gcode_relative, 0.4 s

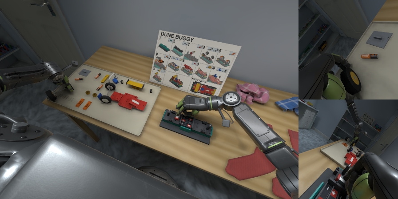R 423 9 72, -17 43 -89, -14 88 46, 0, tips 21 45 80, 17 52 126, 6 43 75, -10 40 66, -22 39 60. L 379 673 40, 0 0 -100, -43 -90 0, 75, tips 15 -1 124, 24 -92 126, 7 -92 125, -10 -41 66, -21 -39 60. Base. Head 22 55. Camera 85 29 625, 54 22 -82, 38 -93 0

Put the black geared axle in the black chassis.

T1 M100 (index) 0.0 -2.8 -0.6
T2 G91 G1 X0.0 Y0.0 Z0.0 A0.0 B0.0 C0.0 S63.8
T2 M100 (thumb) -0.1 -7.9 0.1
T2 M100 (index) -0.1 5.5 0.0
T2 M100 (middle) 0.0 7.2 0.0
